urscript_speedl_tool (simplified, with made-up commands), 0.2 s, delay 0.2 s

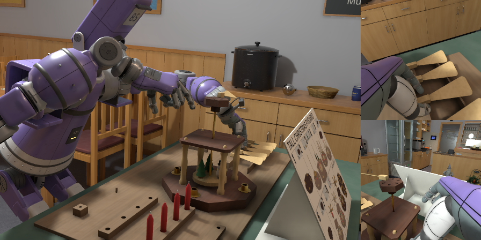R -6 207 935, 32 83 45, 94 -22 -25, 59, tips 15 -4 124, 15 97 125, 6 43 75, -10 41 66. L 270 434 1364, 30 92 -26, -45 -11 -89, 13, tips 15 -28 125, 15 -67 126, 7 -44 74, -10 -40 66. Base. Camera 485, 2 25 97, 100 -6 0

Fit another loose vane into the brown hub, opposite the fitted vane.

right: speedl(in_tool([0.000, 0.000, 0.000, 0.00, 0.00, 0.00]), a=5)
right: rq_move(98)
right: set_thumb([0.000, 0.000, 0.000])
right: set_index([0.000, 0.000, 0.000])
right: set_middle([0.000, 0.000, 0.000])
right: set_ring([0.000, 0.000, 0.000])
left: speedl(in_tool([0.000, 0.000, 0.000, 0.00, 0.00, 0.00]), a=5)
left: rq_move(222)
left: set_thumb([0.000, 0.000, 0.000])
left: set_index([0.000, 0.000, 0.000])
left: set_middle([0.000, 0.000, 0.000])
left: set_ring([0.000, 0.000, 0.000])
set_base([0.000, 0.000, 0.00])
